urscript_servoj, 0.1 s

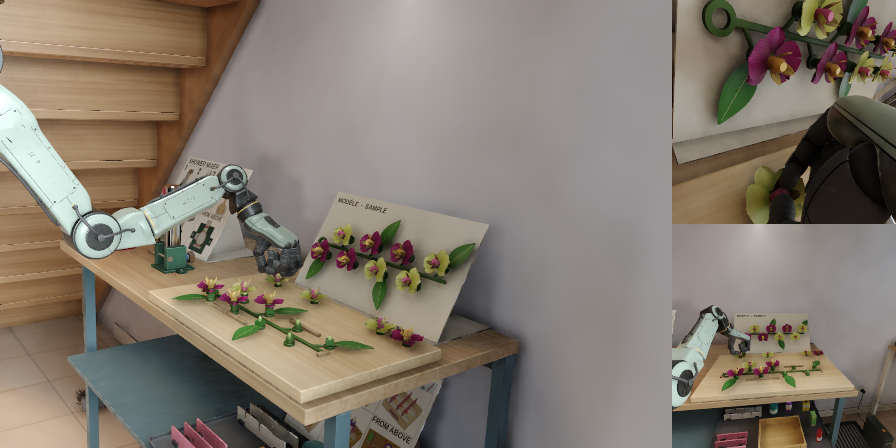R joints -23 27 85 -29 -89 48, 699 173 46, 0 0 -100, 86 -51 0, 0, tips 23 40 128, 25 67 131, 8 52 82, -13 49 73. Torso joints 631. Camera 424 -1309 481, 26 95 -19, 96 -26 5
servoj([-0.4098, 0.4723, 1.4887, -0.5076, -1.5468, 0.8443])
rq_move(254)
set_thumb([0.023, 0.040, 0.128])
set_index([0.025, 0.067, 0.131])
set_middle([0.008, 0.052, 0.082])
set_ring([-0.013, 0.049, 0.073])
set_torso([0.631])

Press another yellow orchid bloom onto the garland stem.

rq_move(255)
set_thumb([0.023, 0.046, 0.126])
set_index([0.026, 0.061, 0.127])
set_middle([0.008, 0.052, 0.080])
set_ring([-0.013, 0.050, 0.071])
